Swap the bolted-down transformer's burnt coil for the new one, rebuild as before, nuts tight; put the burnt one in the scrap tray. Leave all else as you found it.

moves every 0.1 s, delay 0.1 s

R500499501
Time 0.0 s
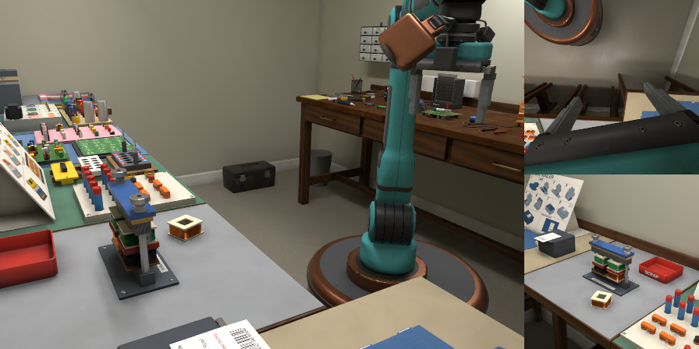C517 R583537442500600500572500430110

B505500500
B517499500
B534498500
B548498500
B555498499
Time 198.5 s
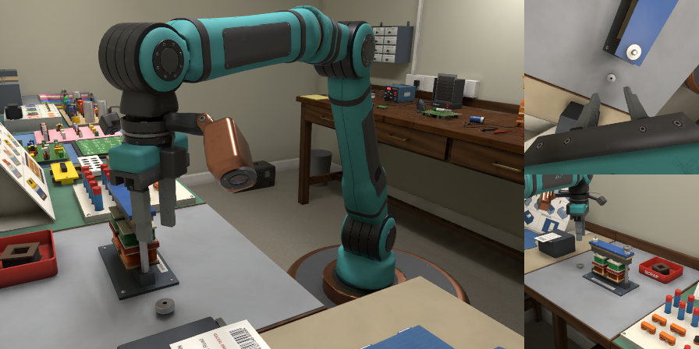C517 R464570383500600500530500595043

R501548500500456500500
R501535501500467500500
R501519501500481500500
hold
R500500501
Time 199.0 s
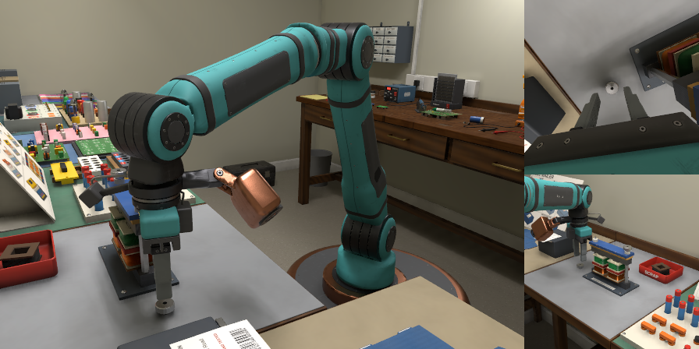C517 R465588382500600500471500596043

hold
hold
R500508501
R500516501
R500522501
R501520501
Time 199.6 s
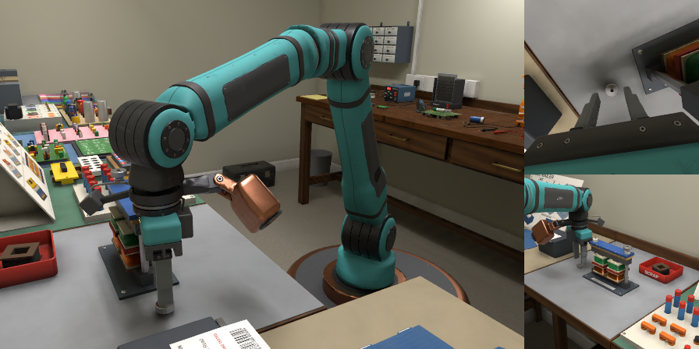C517 R465592382500600500467500594043

R501512501
hold
hold
R500499501
R500499501500500500480
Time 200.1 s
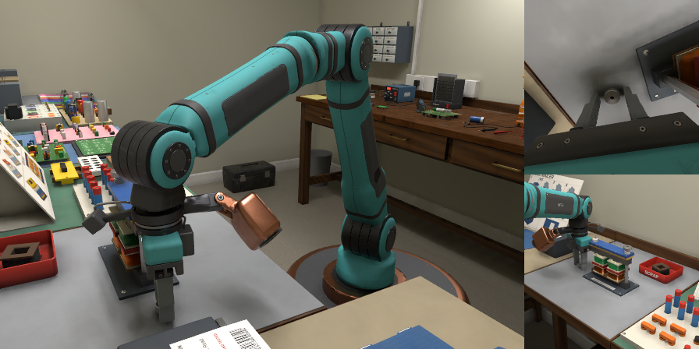C517 R465598382500600500467500595043

hold
hold
hold
R500495501
R500490501500500500495
R500477501500498500500
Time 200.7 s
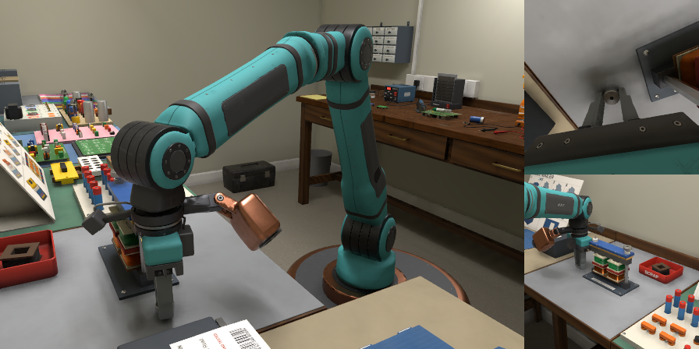C517 R465598382500600500467500595027

R501463501500496500500
R500449501500494500500
R501441502500493500500
R499438503500493500500
R498438504500493500500
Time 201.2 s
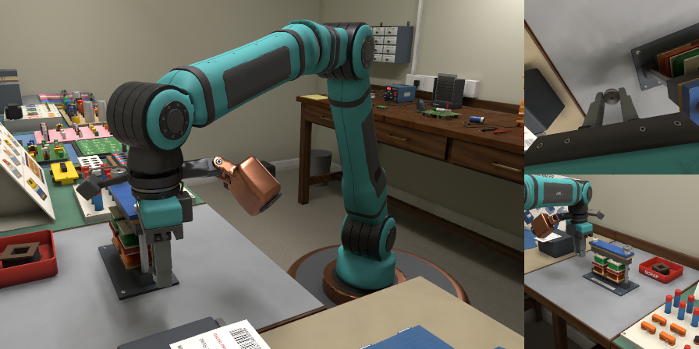C517 R465585382500600500463500593026

R494440510500492500500
R489444517500491500500
R482456528500490500500
R475473538500490500500
R474492540500491500500
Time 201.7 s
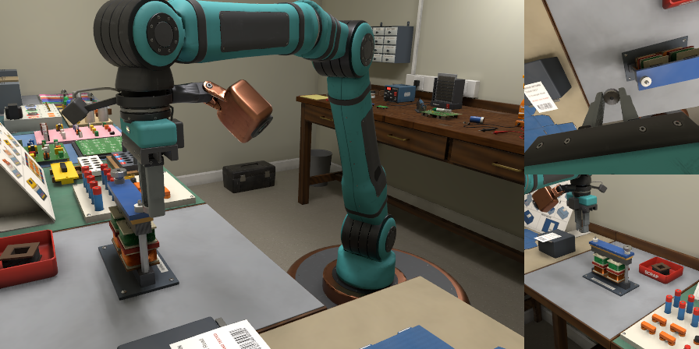C517 R462558387500600500451500587026

R479504533500493500500
R487508521500495501500
hold
R499501504
hold
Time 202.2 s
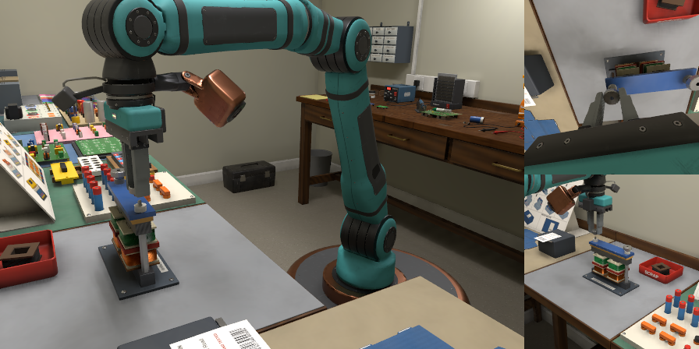C517 R454558399500600500442500581026

hold
hold
R500500501
R500502501
R500504500
R500505500
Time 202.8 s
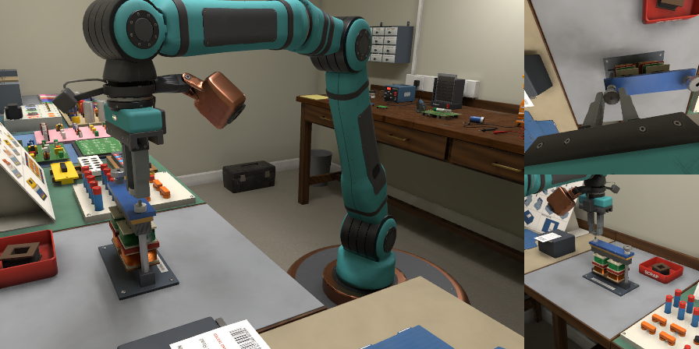C517 R453559399500600500442500581026

R500505500
R501505501
hold
hold
hold
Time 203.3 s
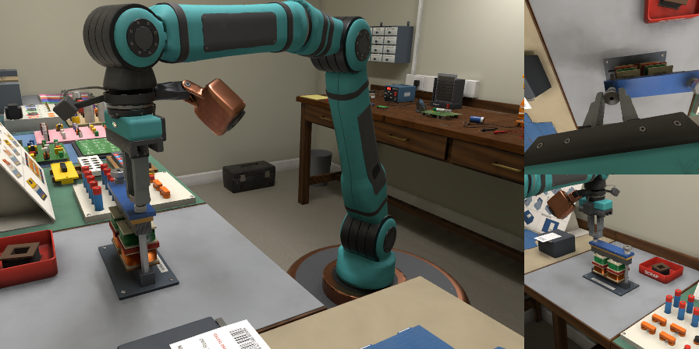C517 R453561399500600500442500581026

R501500501500523499500
R500500502500546499500
R500500502500565499500
R501500502500570500500
R501500502500571500500
